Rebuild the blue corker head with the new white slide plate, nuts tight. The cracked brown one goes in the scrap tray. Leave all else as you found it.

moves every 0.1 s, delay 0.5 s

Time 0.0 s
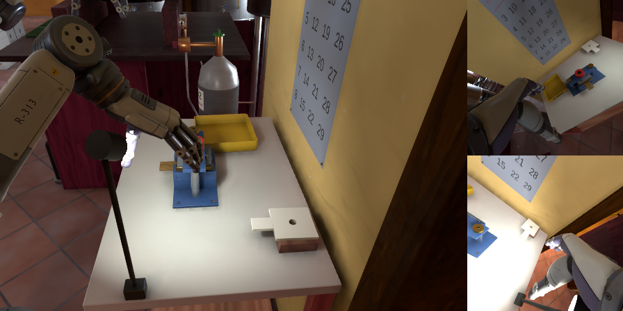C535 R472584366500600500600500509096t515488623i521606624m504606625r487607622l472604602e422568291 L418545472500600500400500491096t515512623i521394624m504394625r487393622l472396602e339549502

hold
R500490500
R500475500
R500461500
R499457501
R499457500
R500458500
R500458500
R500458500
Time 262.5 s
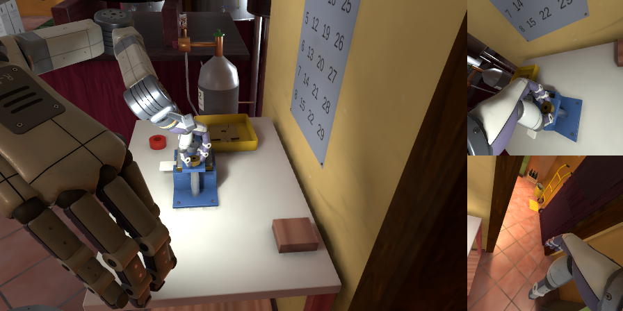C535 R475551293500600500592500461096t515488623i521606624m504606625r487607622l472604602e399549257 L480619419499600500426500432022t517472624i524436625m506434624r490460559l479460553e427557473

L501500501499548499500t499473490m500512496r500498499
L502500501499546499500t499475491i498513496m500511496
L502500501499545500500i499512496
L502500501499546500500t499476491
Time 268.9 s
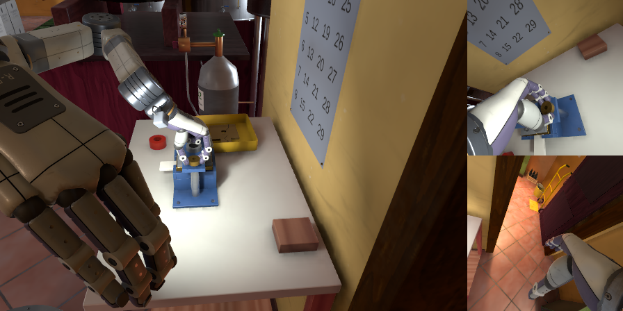C535 R475551293500600500592500461096t515488623i521606624m504606625r487607622l472604602e399549257 L480619419499600500404499473023t516472624i524434625m505435625r491459557l479460552e415560481

L501500500499546500500t500477493i499511497m501511496
L501500500499546500500
L501500500499548500500t500477492
L501501500500551500500
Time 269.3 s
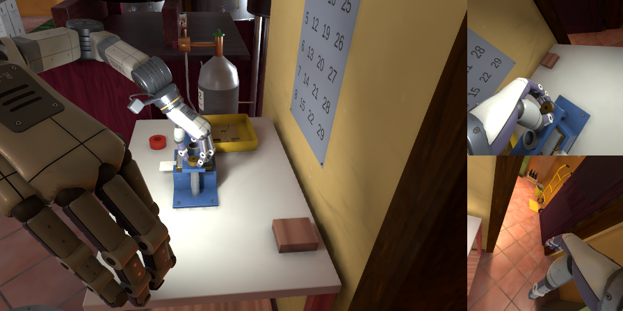C535 R474551293500600500592500461096t515488623i521606624m504606625r487607622l472604602e399549257 L480619419500600501409499542023t516472624i523434625m505435625r490458556l478458551e401566488

L501501500500556501500t500478493i498510497
Re500499500 L501500500500559501500e547483473
L501500500500562501500t500476492i498512497m499512495
L501500500500563500500
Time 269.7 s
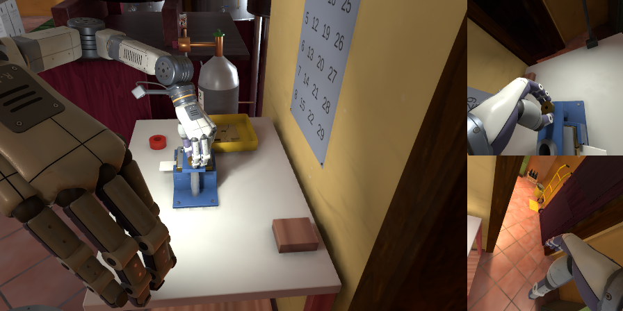C535 R475551293500600500592500461096t515488623i521606624m504606625r487607622l472604602e399549257 L480619419500600500449500586023t515472624i524434625m507434625r490457556l478458551e402565487

L501501499501563500500e545485460
L501500499501563501500
L501500499501563501500
L501501499501563501500t500478492i497511496e528492465
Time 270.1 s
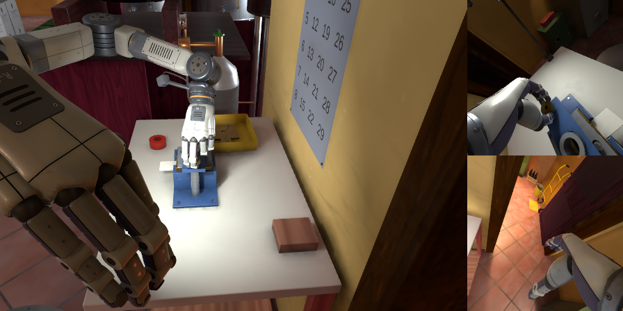C535 R475551293500600500592500461096t515488623i521606624m504606625r487607622l472604602e399549257 L480619419500600500520500598023t515472624i524434625m507434626r490457556l478458551e415561481

L500500499501558500500t500484495i498508497m500508497
L500500499501538500500t500495499i500502499m500502499
L500500499501511501500t500501500i501499500m500499500
L500500500501478500500t499503500i500497500m500497500
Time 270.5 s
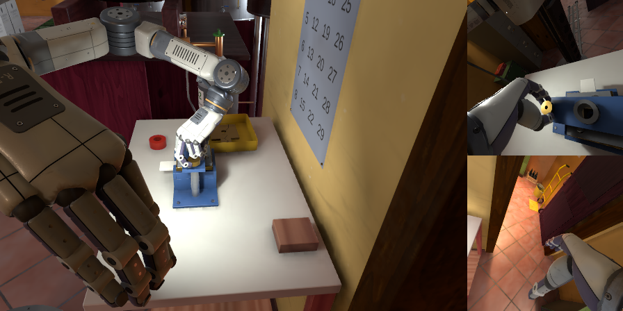C535 R474551293500600500592500461096t515488623i521606624m504606625r487607622l472604602e399549257 L480619419501600499586500552023t515472624i525434626m506434625r490457556l478458551e432555467

L500500500501454500500t499505500i500495500m500495500e487503518
L500500501501440500500t499507500i499494500m500494500r500501502l500501501
L500500501500438500500t500505500i499496500r500502506l501502505
L500500501500437500500t500502500m500498500r500502504l500502504
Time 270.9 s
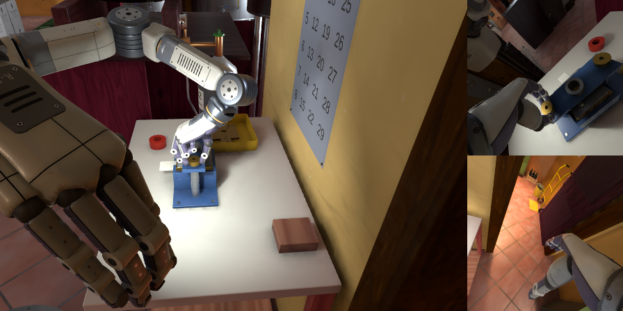C535 R475551293500600500592500461096t515488623i521606624m504606625r487607622l472604602e399549257 L480619419500600499600499492025t516473624i525433625m506434625r490457556l478458551e441553458

L499500501499437500500r500502506l501501506
L499499500499437500500r500501505
L499499500499437500500r500501505l501501504
L500499500499439500500i500501500r500500502l500500502
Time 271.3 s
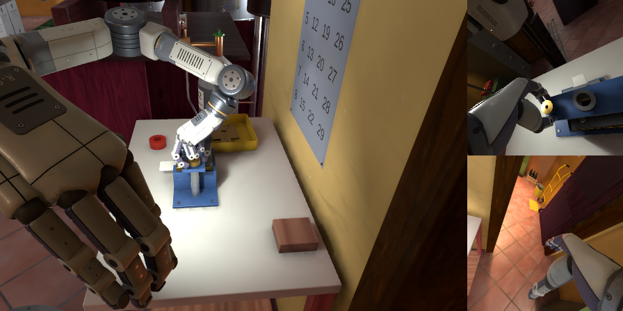C535 R475551293500600500592500461096t515488623i521606624m504606625r487607622l472604602e399549257 L480620419501600501588499548036t515479624i524427625m506428625r490457557l478459551e437554463

L500500500499442500500r500500501l500500501
L500500499500447499500e463513516
L499500499500451499500
L500499499500452499500
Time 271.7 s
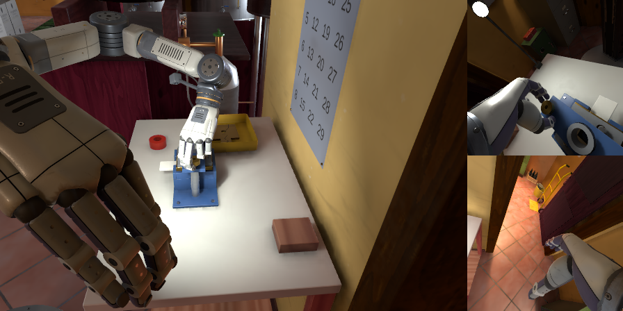C535 R475551293500600500592500461096t515488623i521606624m504606625r487607622l472604602e399549257 L480620419500600501525499597038t515480624i524427625m506427626r490460564l479460558e422559477

L500500500499453500500
L500500499499454500500e495502501
L500500500500453500500
L501499500500451500500
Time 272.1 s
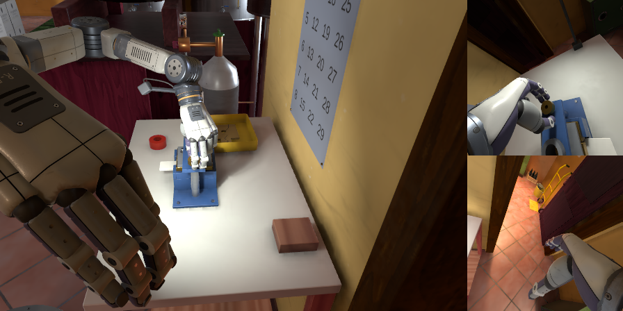C535 R475551293500600500592500461096t515488623i521606624m504606625r487607622l472604602e399549257 L480620419500600501453499588037t515480624i524428625m506427626r490460566l478461559e405564486

L501499500500449500500
L501500499500445500500
L501500500501441500500
L501500500501438500500e556480465
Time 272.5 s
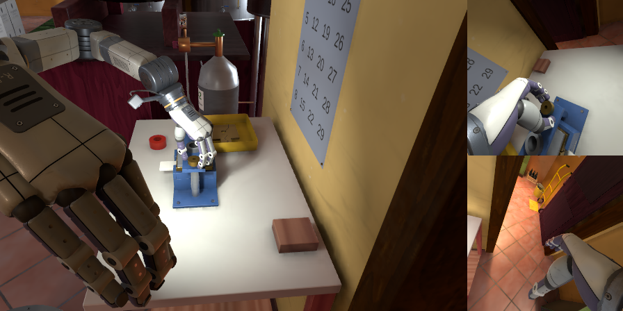C535 R475551293500600500592500461096t515488623i521606624m504606625r487607622l472604602e399549257 L480620419500600500411500545037t515480624i524428625m506427626r490460566l478461559e399566488

L501500500501437500500
L501500500501437500500e551480457
L500501500501437501500
L501499501501436501500
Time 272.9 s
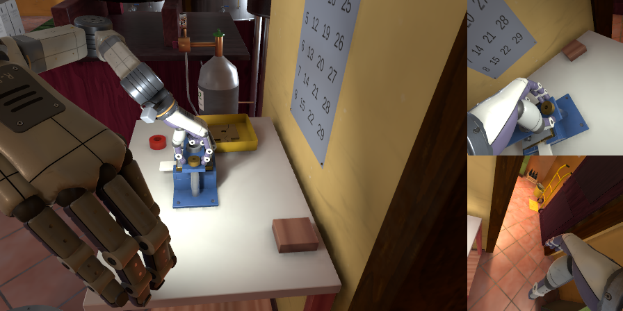C535 R475551293500600500592500461096t515488623i521606624m504606625r487607622l472604602e399549257 L480619419499600499402499478037t515480624i524428625m506427626r490460566l478461559e408563485

L500500500501441501500t500494500i500505500m500505500
L499500500501460501500t500490500
L499500499500482501500t500496500i500505500m500505500
Lt500501500i500505500m500506500
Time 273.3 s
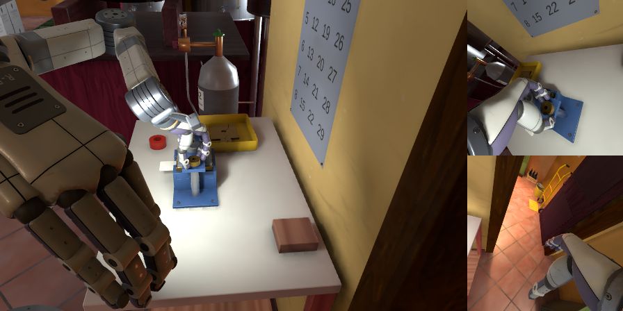C535 R475552293500600500592500461096t515488623i521606624m504606625r487607622l472604602e399549257 L480620419501600499449500414037t515480624i524428625m506427626r490460566l478461559e428556472

Lt500499500i500501500m500501500
Lt501484496i499506498m500507497r500500499l500500499
Lt503469490i498513496m500513494r500500497l501500497
Lt504461483i498518494m499517492
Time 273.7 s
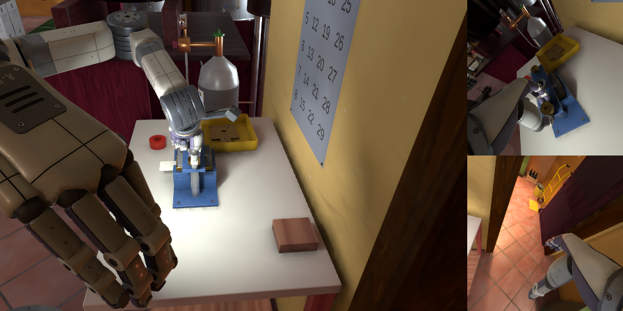C535 R475551293500600500592500461096t515488623i521606624m504606625r487607622l472604602e399549258 L480619419501600501513500401028t515475625i524432625m506431626r490460566l478461559e439555460

L500500501500512500500t505463484i498518494m499517492r500500497e496496505
L500500501500534500500t505463484i497519493m499519492r500500497l501500498
L500500501500552500500t505464484m500518492l501500498
L500500501500561500500t505466486i497517494m500516493r500500497l500500498
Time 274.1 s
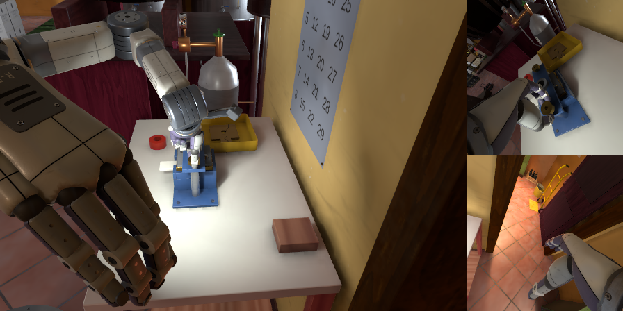C535 R475551293500600500592500461096t515488623i521606624m504606625r487607622l472604602e399549258 L480619419500600500514500401025t515474624i524434625m506434625r490460565l478461559e439555460

L501500501500563500500t504469488i498516495m500514494r500500497l500500498
L501500501500563500500t503472489i498514495m500513495l500500498
L501500500500563500500t502474491i499513496m500511496r500499498l500499498
L501500500500563499500t502475491i499512496m500510496
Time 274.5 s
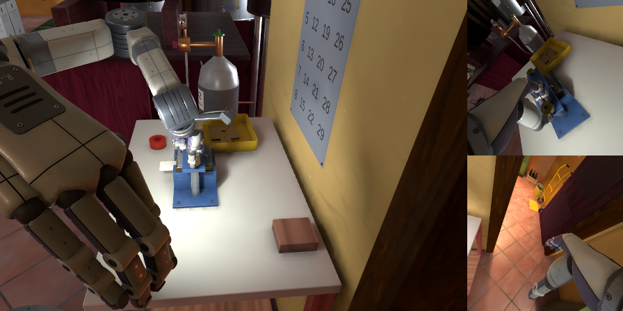C535 R475551293500600500592500461096t515488623i521606624m504606625r487607622l472604602e399549257 L480620419500600500488500401022t515472624i524435625m505435625r490460561l479461556e438554462

L501500500499561499500t502476492i499512497r500499499l500499499
L501500500499556499500t501477492i498511497r499499499l500499499e455516520
L501500500499551500500
L501501500500549500500r500499499l500499499
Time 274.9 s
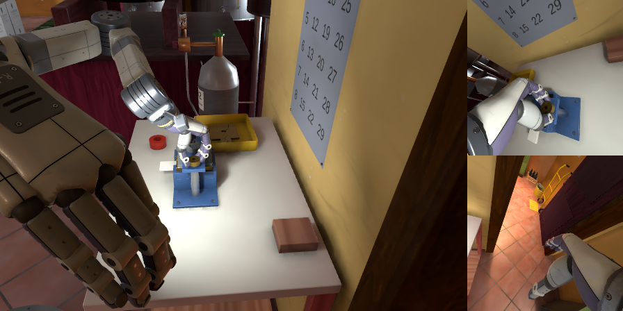C535 R474551293500600500592500461096t515488623i521606624m504606625r487607622l472604602e399549257 L480620419499600500419499442023t516472624i523435625m506435625r490460558l479461553e424558475

L501500500500547500500
L501500500499545499500
L501500500499546500500t501475492i499513496r499498499
L501500500500546500500
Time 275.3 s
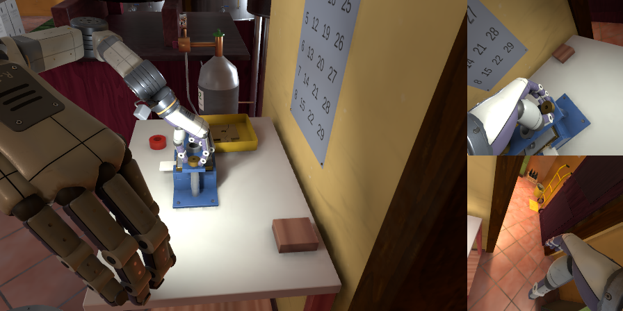C535 R474551293500600500592500461096t515488623i521606624m504606625r487607622l472604602e399549257 L480620419500600501401499515023t516472624i524434625m506435625r490459557l478459552e404564486

L501500499500549500500
L501500499500552500500
L501501499500557500500
Re500499500 L500500499500560500500t501476492i498511496m500509496e547482472
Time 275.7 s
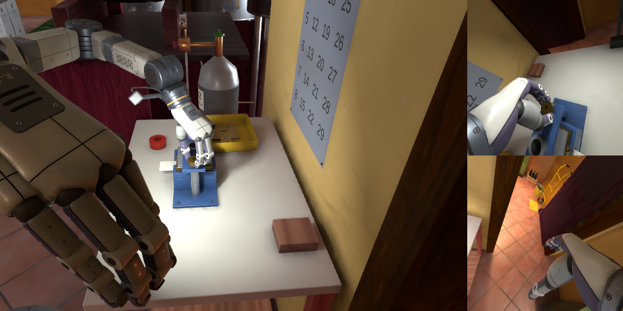C535 R475551293500600500592500461096t515488623i521606624m504606625r487607622l472604602e399549257 L480620419500600500428500569023t516473624i523434625m506435625r490458556l478458551e400566488

L500500499500563500500
L500500500501564500500
L500500499501564500500t501475491i498513496m500511496e546487459
L500500499501564501500t501472490i497515496m500512496
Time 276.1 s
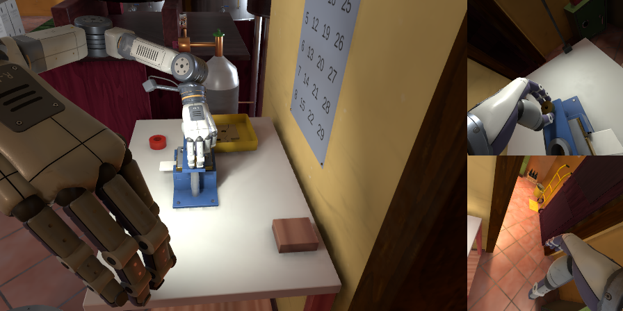C535 R474551293500600500592500461096t515488623i521606624m504606625r487607622l472604602e399549257 L480620419500600500484500599023t516472624i524435625m506435625r489457556l478458551e408563485

L500500499501564501500t501471489i497515495m499513495
L500500500502563501500e527490465
L500500500502555500500t500482494i499509497m500508497
L500500500502534500500t500497500i500502500m501501500
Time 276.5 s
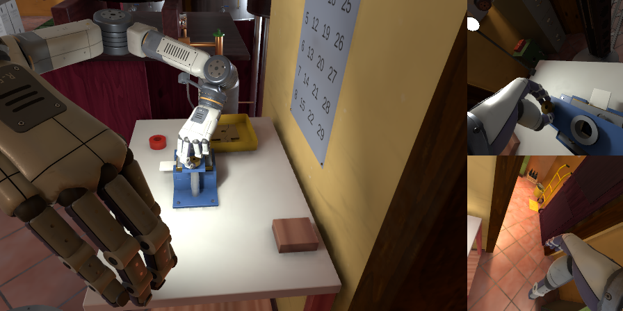C535 R475551293500600500592500461096t515488623i521606624m504606625r487607622l472604602e399548257 L480620419501600499560500580023t516472624i524434625m506435625r489457556l478458551e425557474

L500500500501505500500t500502500i501499500m501498500
L500500501501473500500t499504500i500497500m500496500
L500501501501450500500t499507500i500494500m500493500r500501501l500501501e485504521
L500500501501440501500t499507500i499493500m500494500
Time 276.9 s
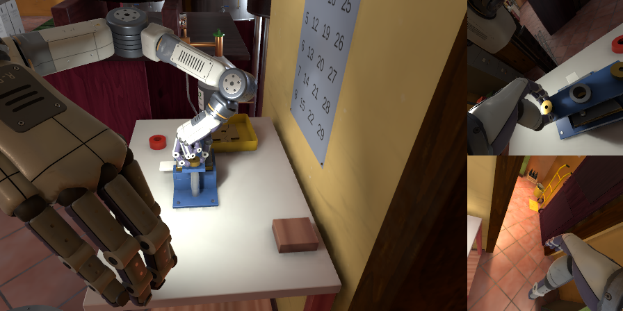C535 R475551293500600500592500461096t515488623i521606624m504606625r487607622l472604602e399549257 L480620419501600499599500510022t516472624i523434625m505435625r489457556l478458551e439554460

L499499501500438501500t500504500i500497500r500502506l501502505
L499500501500438500500t500501500m500499500r500501504l501501503
L499500501500438500500t500499500i500501500r500501507l501501506
L499500501500438500500
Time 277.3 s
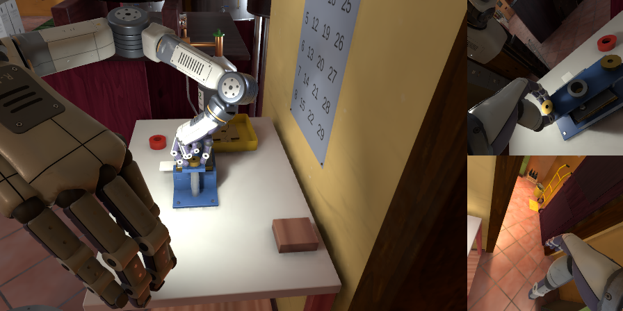C535 R475551293500600500592500461096t515488623i521606624m504606625r487607622l472604602e399549257 L480620418501600499599499513029t516475624i524431625m506432625r489457556l478458551e440553458

L499499500500438500500r500501505l501501504
L499500500500440499500r500500502l500500502
L499499500500442499500r500500501
L499500500499448499500e464514516
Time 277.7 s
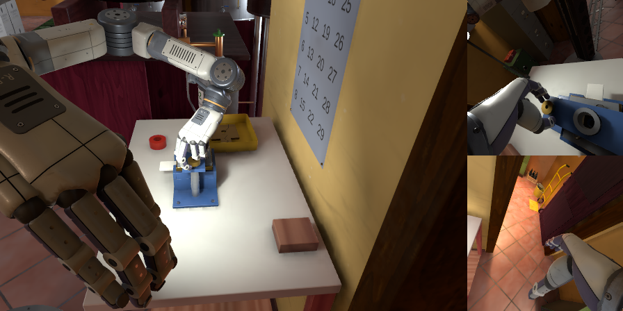C535 R475551293500600500592500461096t515488623i521606624m504606625r487607622l472604602e399549257 L480620419500600501558499581038t515480624i524427625m507427625r490459561l478460555e430556470

L500499499499451499500
L500500499500454499500
L500500499500454500500
L500500499500455500500e497502500
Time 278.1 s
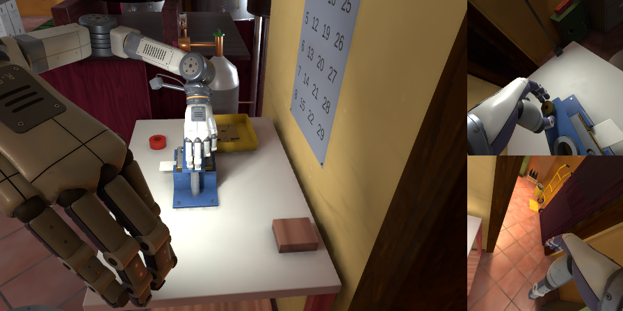C535 R475551293500600500592500461096t515488623i521606624m504606625r487607622l472604602e399549257 L480620419499600501482499598038t515479624i524427625m507427625r490459566l478461559e412562483

L500500500500454500500
L501499500500452499500
L501500500500449500500
L501500500500445500500
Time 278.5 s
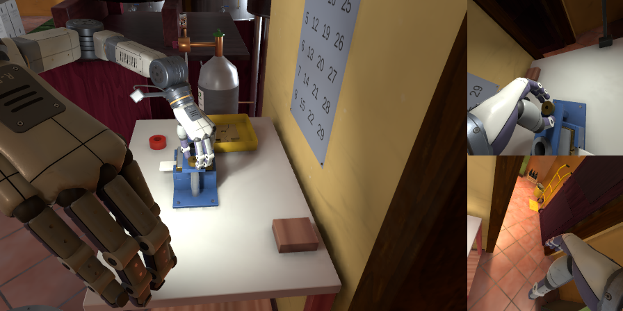C535 R475551293500600500592500461096t515488623i521606624m504606625r487607622l472604602e399549258 L480620419500600501426500567038t515479624i524427625m507427625r490459566l478461560e400565488

L501500500500441500500e549482473
L501500500501437500500
L501500500501436500500e557479458
L500501500501437501500
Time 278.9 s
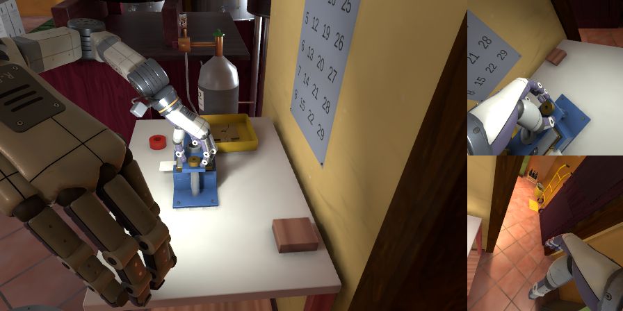C535 R475551293500600500592500461096t515488623i521606624m504606625r487607622l472604602e399549258 L480620419500600500401500512038t515479624i524427625m507427625r490459566l478461560e402565487

L500500500501437501500e543487458
L500500500501437501500
L500500500501442501500t500495500i500505500m500505500e526495469
L500500499500462501500
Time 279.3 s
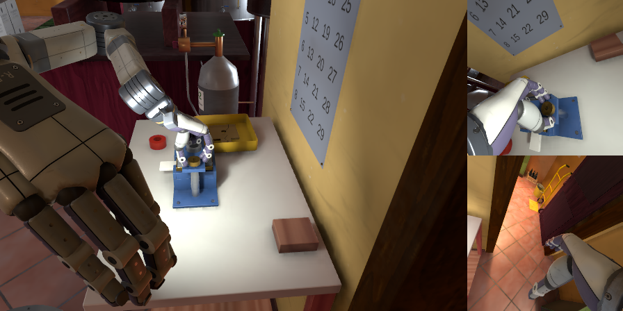C535 R475551293500600500592500461096t515488623i521606624m504606625r487607622l472604602e399548257 L480620419500600499421500439038t515479624i524427625m507427625r490459566l478461560e418559479

L499500499500483501500t500495500i500505500m500505500
L499500500t500495500i500505500m500505500
Li500505500m500505500
Lt500492498i499503499m500504498
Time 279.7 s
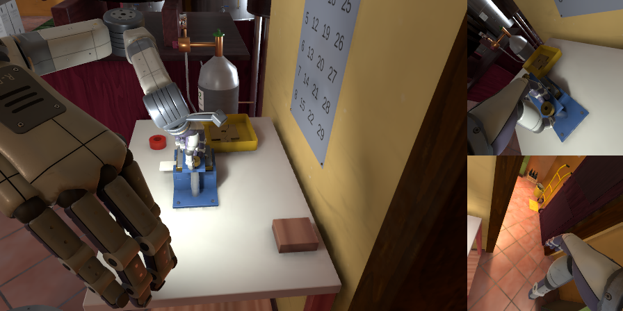C535 R475551293500600500592500461096t515488623i521606624m504606625r487607622l472604602e399548257 L480620419501600500490500400037t515479624i524427625m507427625r490459566l478461560e435555464

Lt502477492i498509497m499510495r500500498l501500498
Lt503465485i498515494m499516492r500500497
L500500500500514500500t503465485i498516494l501499497
L500499501500537500500t503465485i498516494m499517493r500500497
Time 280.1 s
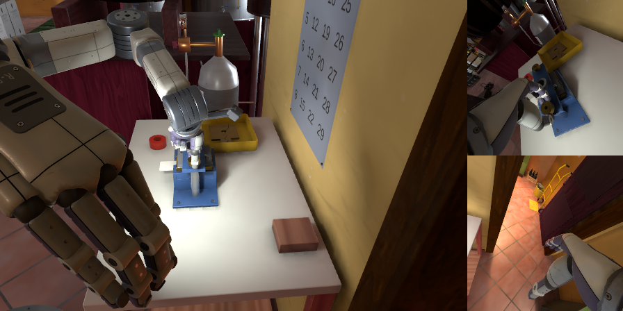C535 R475551293500600500592500461096t515488623i521606624m504606625r487607622l472604602e399549258 L480620419500600500515500401026t515474625i524434625m507433626r490459566l478461560e440554459

L500499501500554500500t503464484i497518494m499519492r500500497l501500498
L499500501500562500500t503465485i498517495m500518493l500500498e467504537
L500500501500563500500t502467486i498515495m500516493r500500497l500500498
L500500501500563500500t502469487i498513495m500514494l500500498
L500500501500563500500t501473490i498511496m499512495r500499497l500499498
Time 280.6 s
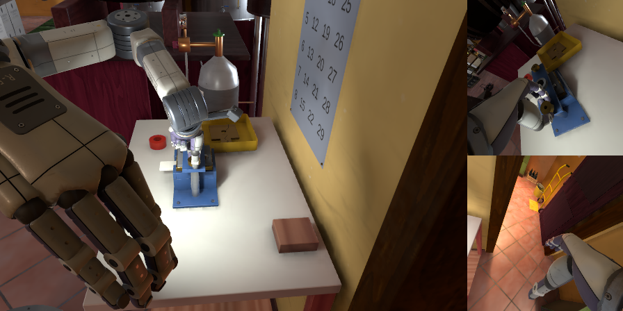C535 R475551293500600500592500461096t515488623i521606624m504606625r487607622l472604602e399549258 L480620419500600500509500400022t516471624i524435625m506434625r490459563l479460557e439554460

L500500501500563499500t500476492i498510497m500511496r500499497l500499498
L500500501499560499500t500478492i499509497m500510496l500499498
L501500501499556499500t500479493r500499498l500499498
L501500501499551500500e468512513
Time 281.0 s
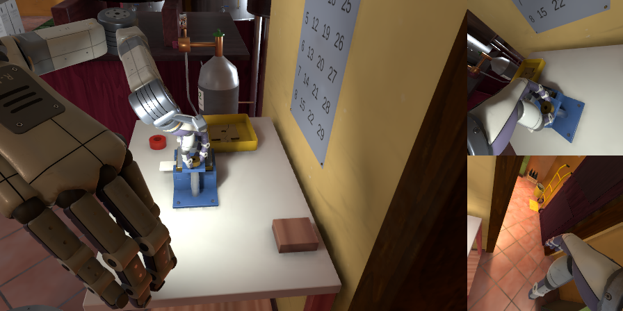C535 R475551293500600500592500461096t515488623i521606624m504606625r487607622l472604602e399549257 L480620419500600500439500421022t516472624i524436625m506435625r490459560l479460555e428556472

L501500501499548500500t500478493r500498499
L501500501499547499500t500475491i498511497m500512495
L502500501499546499500t500473490i498512497m500513495
L502500501499546500500t501472490
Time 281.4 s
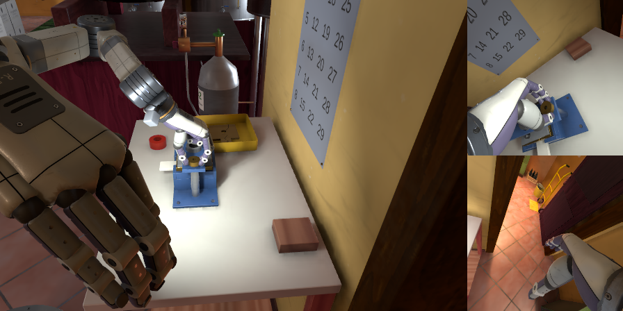C535 R474551293500600500592500461096t515488623i521606624m504606625r487607622l472604602e399549257 L480620418499600501400499491022t516472624i524435625m506434625r490459557l478459552e408563485

L502500500499546500500t501472489i498513496
L502500500499548500500
L502500500499553500500t500473490i498511496
L502500500500557500500t500475491m499512495
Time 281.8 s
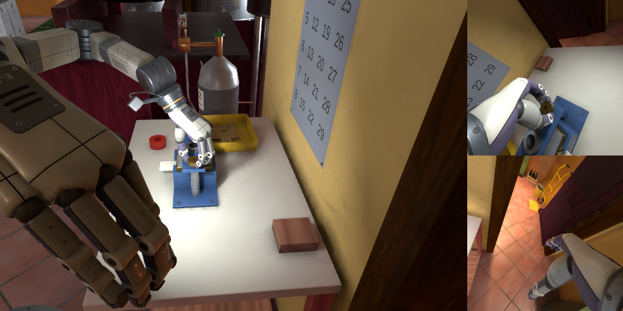C535 R475551293500600500592500461096t515488623i521606624m504606625r487607622l472604602e399549257 L480620419499600501415499553022t516472624i524435625m506434625r490457556l478458551e399566488

L502500499500560500500e548483470
L502500499500562501500t500477492i498510497m499512496
L502499499500563501500e548482461
L501500499500563501500
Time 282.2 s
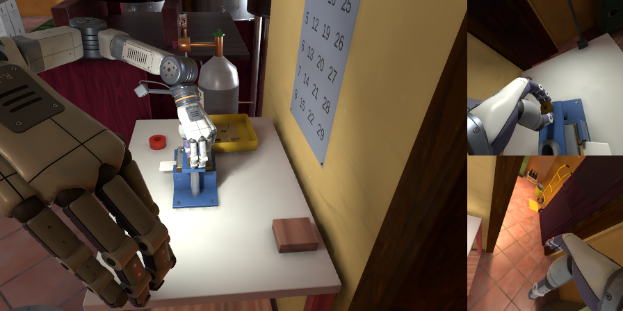C535 R474551293500600500592500461096t515488623i521606624m504606625r487607622l472604602e399549257 L480620419500600501460499592022t516472624i524436625m507434625r490457556l478458551e405564486

L501499499500563500500
L501500498500563501500e532490462
L501500498500564501500
L501499498501554501500t499487497i499506499m500507498
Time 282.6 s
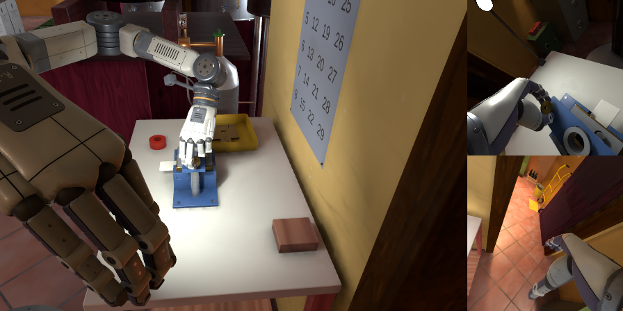C535 R474551293500600500592500461096t515488623i521606624m504606625r487607622l472604602e399548257 L480620419501600501536499593022t516472624i524435625m507434625r490457556l478458551e421558477

L500499498501531500500t500499500i500501500m500501500
L500500499500500500500t500502500i500498500m500498500
L500500499500469500500t500503500i500496500m500496500e492500511
L500500500500448500500t499506500i500493500m500493500r500501502l500501501
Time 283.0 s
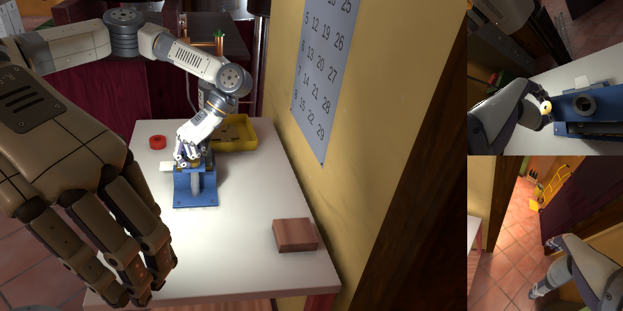C535 R475551293500600500592500461096t515488623i521606624m504606625r487607622l472604602e399549257 L480620419501600500593499538022t516472624i524435625m506434625r490457556l478458551e436554463

L500500500500439500500t499506500i500492500r500502504l500502504
L500500501499437500500t499504500i499495500m500497500r500504505l501503504
L500500500499437500500t499501500i499499500r500502506l501501505
L500499500500437500500r500500504
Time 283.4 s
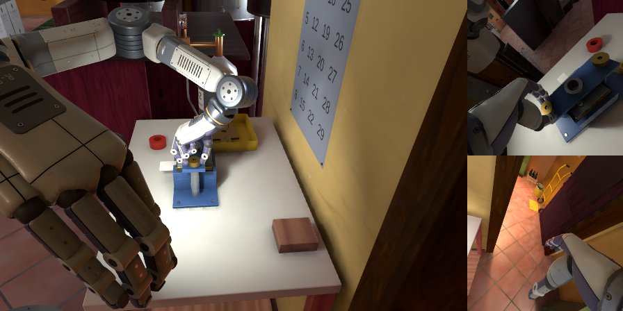C535 R475551293500600500592500461096t515488623i521606624m504606625r487607622l472604602e399549258 L480620419500600500600500494026t517474625i524434625m507433626r490457556l478458551e441553457

L500499500500437500500r500499503l501500503
L500499500499438499500r500500502l500500502
L499499500499440499500r500500502l500500502
L499499500499443499500r500500502l500500502e457515521
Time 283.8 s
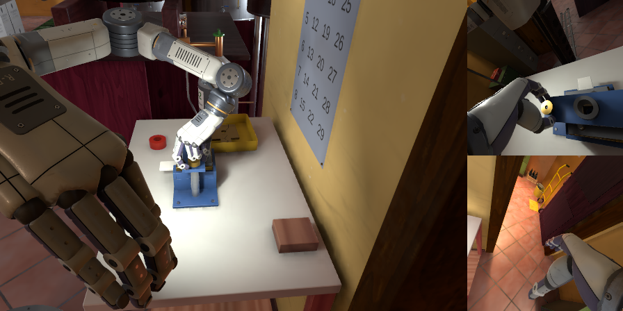C535 R475551293500600500592500461096t515488623i521606624m504606625r487607622l472604602e399549257 L480620419500600501578499562039t515480624i524426625m507426626r490459559l478460554e433555467

L500499499500447499500
L500500499500452499500
L500500499500453499500e481508506
L500500500499454500500
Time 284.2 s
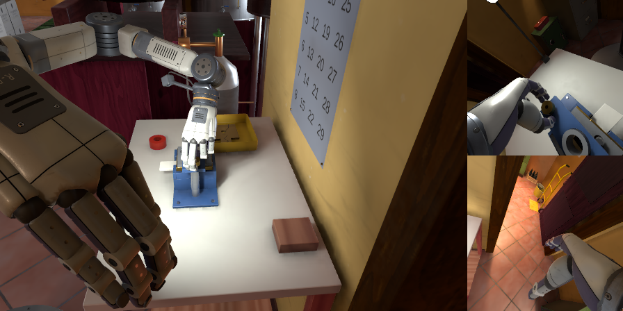C535 R475551293500600500592500461096t515488623i521606624m504606625r487607622l472604602e399549257 L480620419499600501507499600038t515480624i523427625m507427626r490459564l479461558e416560481

L500499499499455500500t500497500i500502500m500503500
L501500500500466500500t500488500i500512500m500512500
L501500500500482499500t500493500i500507500m500506500
L501500500t501488497i500506499m499506498r500500499l500500499
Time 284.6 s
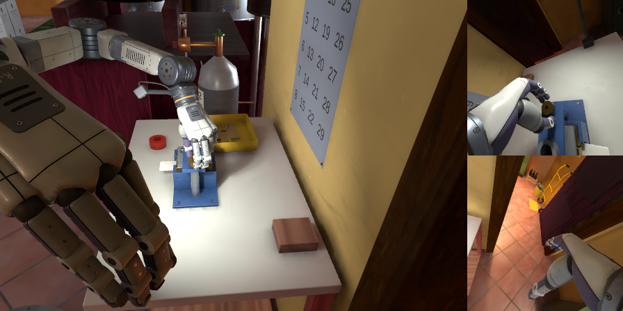C535 R475551293500600500592500461096t515488623i521606624m504606625r487607622l472604602e399549257 L480620419500600501441499580038t515480624i523427625m507427626r490459566l479461560e402565487

Lt503474491i499509497m499510495r500500497l501500497
Lt505462483i498516494m499517492
Lr500500497
Lt505463483i497519493m499517492r500500497l501500497
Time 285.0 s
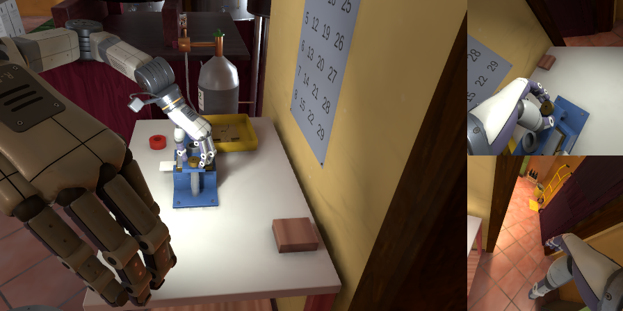C535 R475551293500600500592500461096t515488623i521606624m504606625r487607622l472604602e399549257 L480620419500600500407500537031t515476625i523430626m507430626r490459566l479461560e400566488

L501499499500505500500
L501499500500520500500r500500497
L502500500500534500500r500500497l500500498
L502500500500543500500
